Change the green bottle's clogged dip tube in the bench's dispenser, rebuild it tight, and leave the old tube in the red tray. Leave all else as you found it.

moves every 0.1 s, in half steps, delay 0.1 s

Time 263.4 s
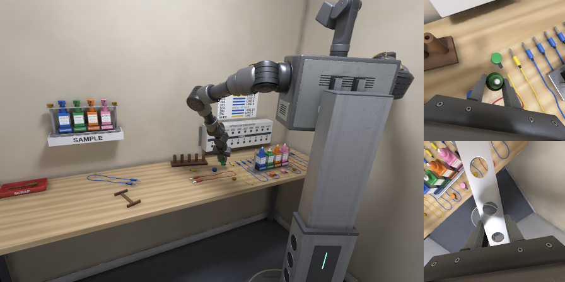C519 R672586567500600500600500503043e727491567 L527651598511586549598500478034e483541538

L513382503
L532390506
L563414508
L590438510
L609468514
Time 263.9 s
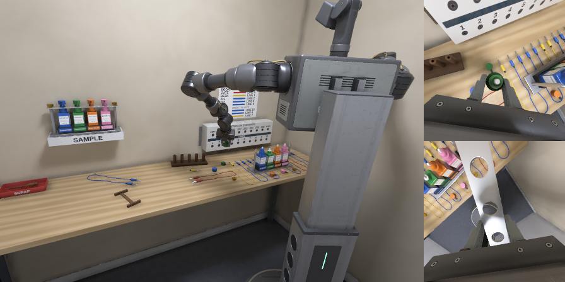C519 R672586567500600500600500503043e727491567 L535625599511586549598500478034e482528542

L617484515e584500583
L622492516
L621494514
L619496512
L617496513
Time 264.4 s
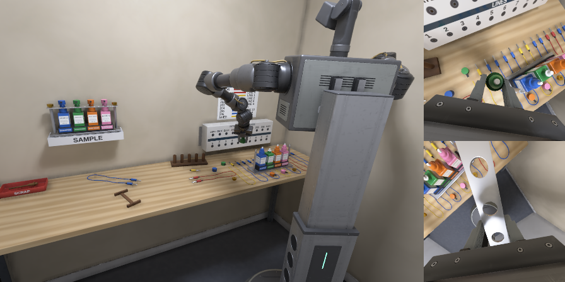C519 R672586568500600500600500503043e727491567 L564622603511586549598500478034e504529561

L619494514e616504558
L619494514
L619494514
L615500511
L594514509
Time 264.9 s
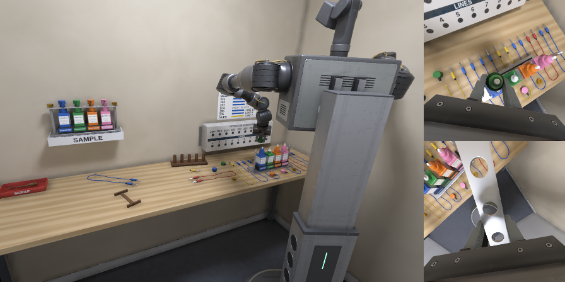C519 R672586568500600500600500503043e727491567 L593621606511587549598500478034e532531573

L569528506
L537526503
hold
hold
hold
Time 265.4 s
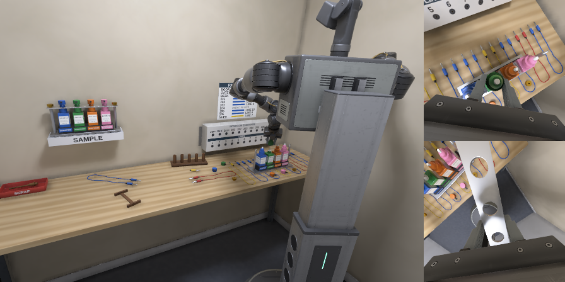C519 R672586567500600500600500503043e727491567 L605625608511586549598500478034e541535573

hold
hold
hold
hold
hold
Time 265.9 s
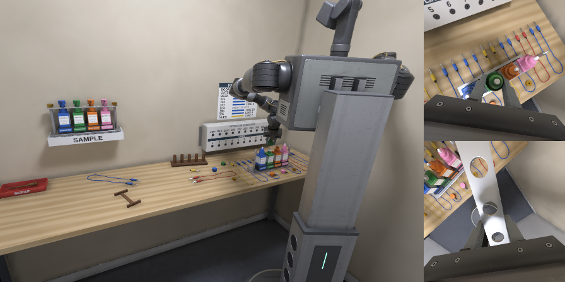C519 R672586567500600500600500503043e727491567 L605625608511586549598500478034e541535573

hold
L500520500
L500540500
L500544500
L500534500
L500526498e507514496
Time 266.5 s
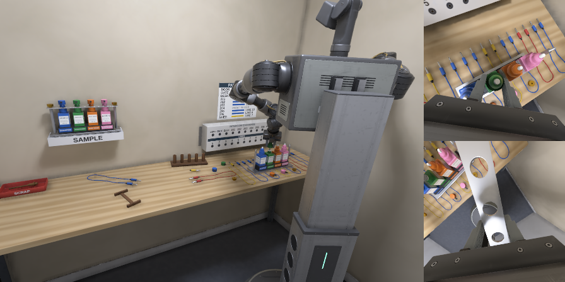C519 R672586567500600500600500503043e727491567 L605632608511587549598500478034e542540572

L500522498e508508498
L500518500
L500514500
L500510498
hold
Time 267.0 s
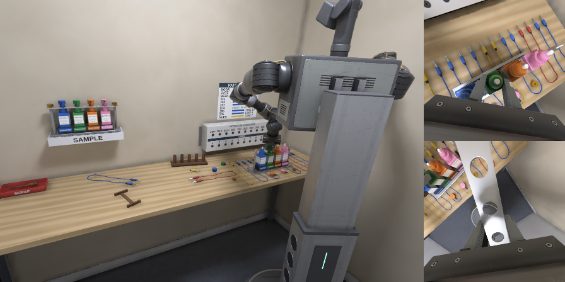C519 R672586567500600500600500503043e727491567 L605635608511586549598500478034e543542572

hold
L500488498
L501468496
L509452482
L519454461
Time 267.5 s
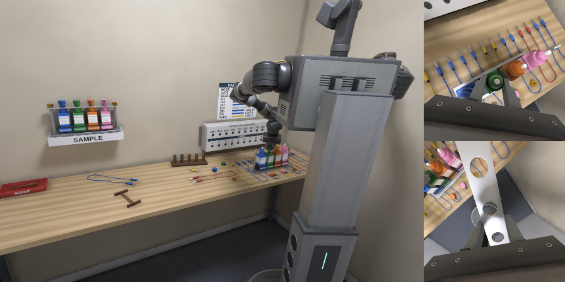C519 R672586568500600500600500503043e727491567 L605632607511586549598500478034e542539573

L527464443
L528474445
L519486463
hold
hold
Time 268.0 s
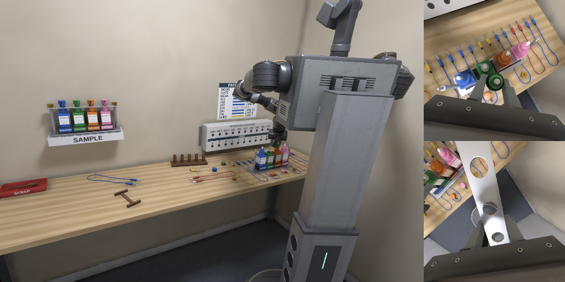C519 R673586567500600500600500503043e727491567 L611625597511586549598500478034e547538573

hold
hold
hold
hold
hold
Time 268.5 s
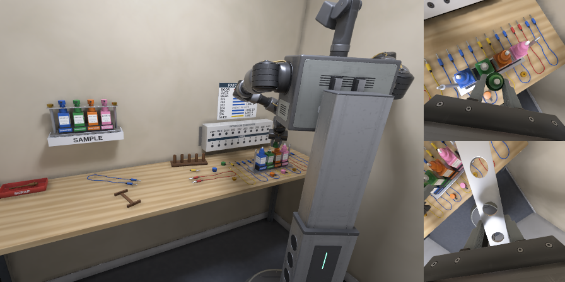C519 R672586567500600500600500503043e727491567 L611625597511586549598500478034e547538573

hold
hold
L490500520
L480498541500498500500
L472498555
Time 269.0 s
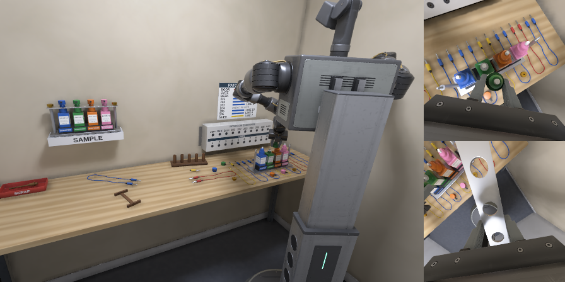C519 R672586567500600500600500503043e727491567 L610625599511586549598500478034e545537573

L474500552
L483500534
hold
hold
hold
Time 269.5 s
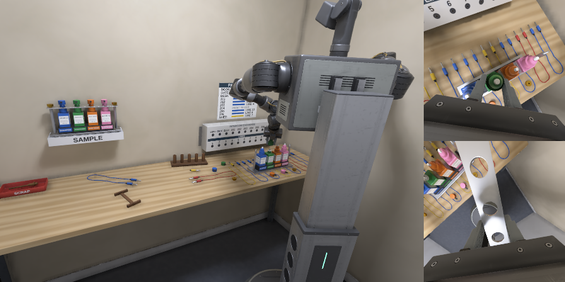C519 R672586568500600500600500503043e727491567 L605625608511587549598500479034e541536573

hold
L500500500
hold
L498502500
hold
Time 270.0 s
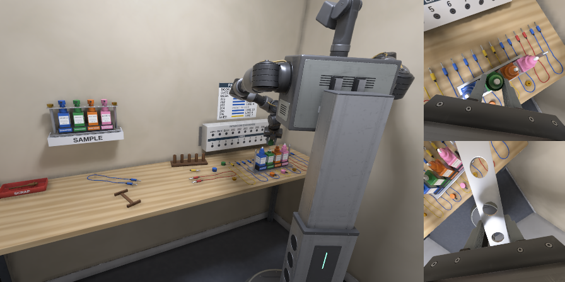C519 R672586568500600500600500503043e727491567 L605625608511587549598500479034e542536573

hold
hold
hold
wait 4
L500520500
L500540500
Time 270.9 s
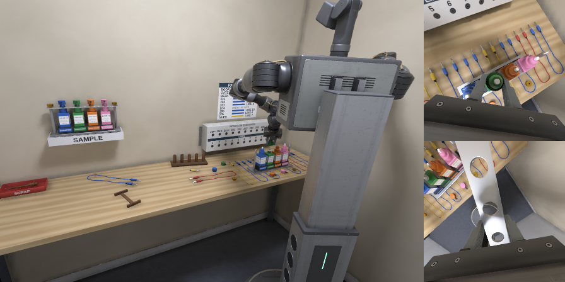C519 R672586567500600500600500503043e727491567 L605625608511586549598500479034e541537573

L500544498
L500534498
L500524498
L500520500e506508499
L500518500e506506499
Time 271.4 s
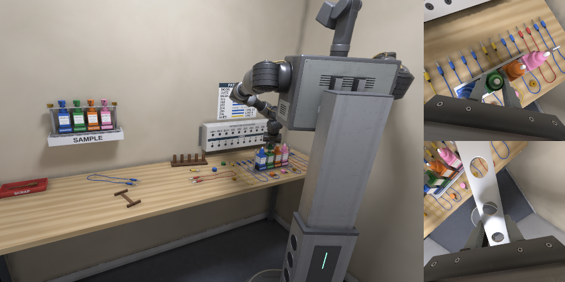C519 R672586567500600500600500503043e727491567 L605634608511587549598500479034e543542572

L500516500
hold
hold
hold
hold
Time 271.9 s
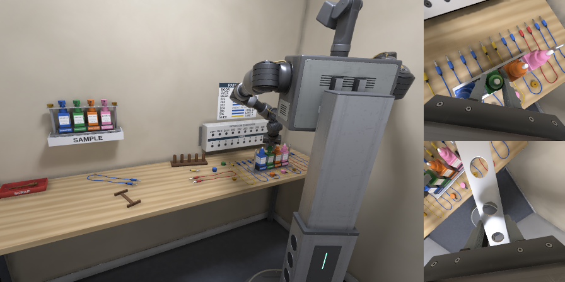C519 R672586567500600500600500503043e727491567 L605635608511586550598500479034e543542572

hold
hold
hold
hold
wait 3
L498504498
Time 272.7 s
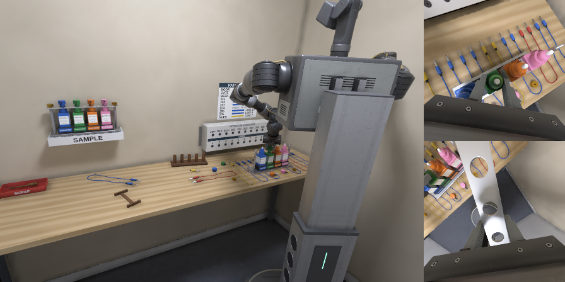C519 R672586567500600500600500503043e727491567 L605635608511586550598500479034e543542572

L500498498
L500498500
L502500502
L500506500
L500510498
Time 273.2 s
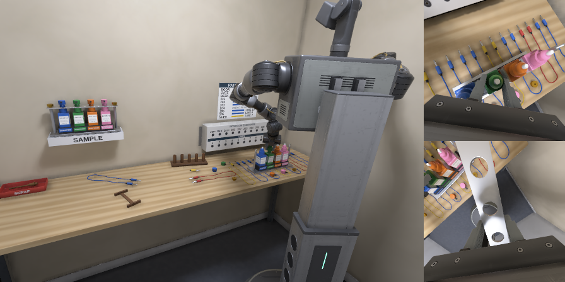C519 R672586568500600500600500503043e727491567 L606636608511587549598500479034e543542572

L500508498
hold
hold
hold
hold
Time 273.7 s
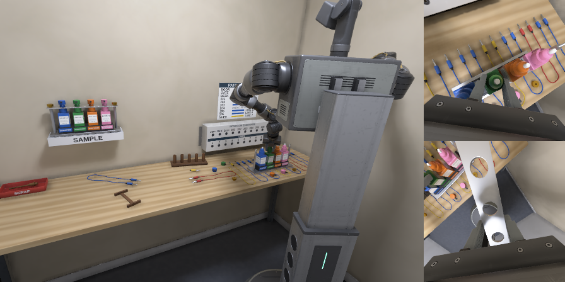C519 R672586567500600500600500503043e727491567 L605637608511587549598500479034e543543571

hold
hold
hold
L500498500
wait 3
L500500500500500500512
hold
hold
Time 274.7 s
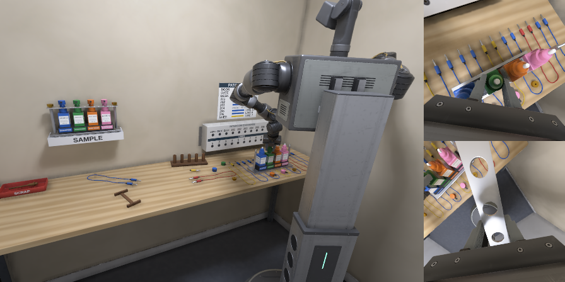C519 R672586567500600500600500503043e727491567 L606637608511587549598500479040e543543571

hold
L500500498
hold
L500502500492492502500
L500502500478478504500
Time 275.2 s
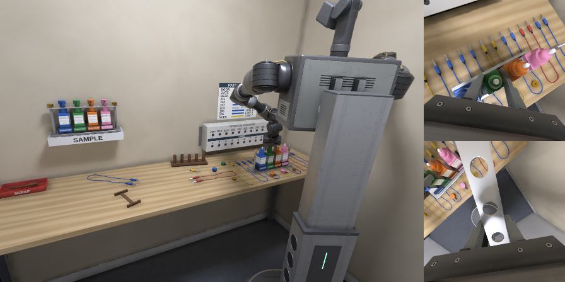C519 R672586567500600500600500503043e727491567 L605637608510587548598500480046e544543571

L502502500468456504500
L500502498464436501500
L499504496460418496500
L499504496462406492500
L499502496464398485500
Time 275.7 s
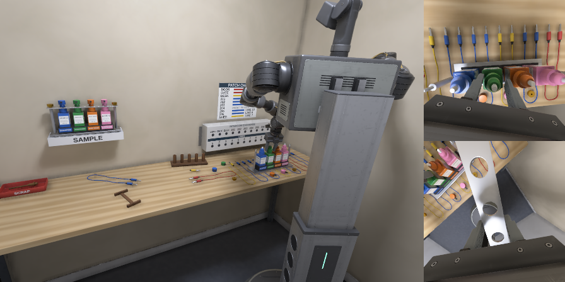C519 R673586567500600500600500503043e727491567 L606638608493598519593499536046e560546571

L499502496467396480500
L498502498478394480500
L498502500489394488500
L498502500497394496500
L500498500500396500500
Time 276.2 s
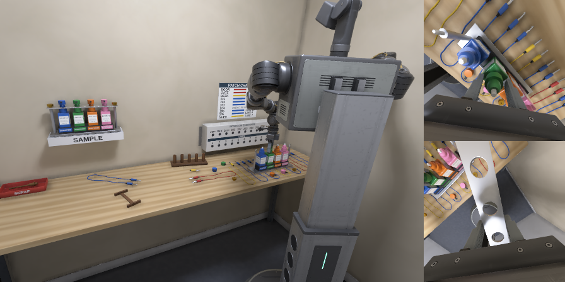C519 R672586568500600500600500503043e727491567 L606638607500600499530501595046e564550569

L502500498500394500500
L500500500502394500500
L498500500500394502500
L498500500500394502500
L500500500500394500500
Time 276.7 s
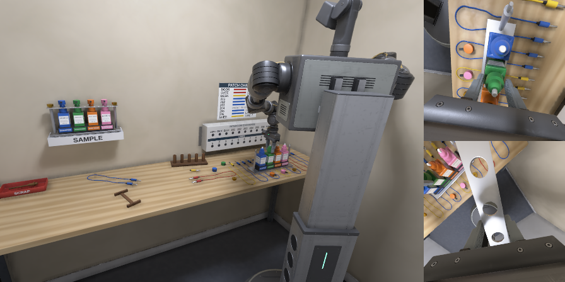C519 R672586567500600500600500503043e727491567 L606638607500600499443500582046e565554567

L502500498500396500500
L500498500500416500500
L500500500500454500500
hold
hold
